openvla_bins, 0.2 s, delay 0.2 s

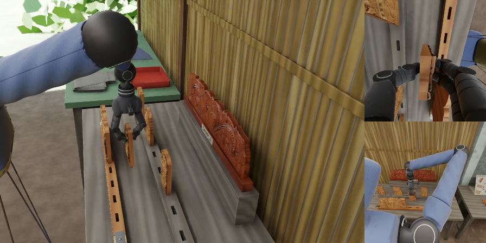R -209 55 1312, -3 88 48, -96 11 -25, 14, tips 0 -19 176, 15 18 178, -15 18 178. Base. Camera 898, 4 -88 -48

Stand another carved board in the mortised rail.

106 133 128 128 128 128 1 128 128 128 128 128 128 128 128 128 128 128 128
